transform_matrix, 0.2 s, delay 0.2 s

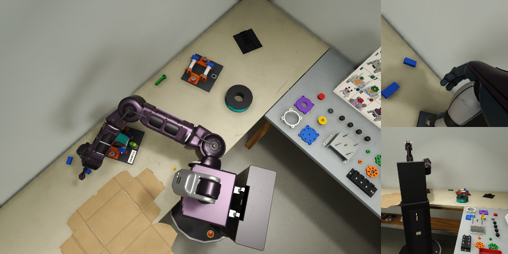R 586 -44 147, 0 -1 -100, 92 -38 0, 51, tips 12 7 105, 20 71 106, 5 71 105, -8 34 55, -18 33 50. Base. Camera 80 50 1305, 8 -28 -96, -97 -25 -1
matrix: 0.382 0.924 -0.001 0.586 0.924 -0.382 -0.007 -0.044 -0.007 0.002 -1.000 0.147; gripper: 0.051; thumb: 0.012 0.007 0.105; index: 0.020 0.071 0.106; middle: 0.005 0.071 0.105; ring: -0.008 0.034 0.055; little: -0.018 0.033 0.050
base: 0.000 0.000 0.000

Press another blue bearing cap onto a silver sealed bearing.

matrix: 0.452 0.892 -0.002 0.622 0.892 -0.452 -0.002 0.006 -0.003 -0.001 -1.000 0.087; gripper: 0.052; index: 0.020 0.072 0.106; middle: 0.005 0.072 0.105; ring: -0.009 0.035 0.054
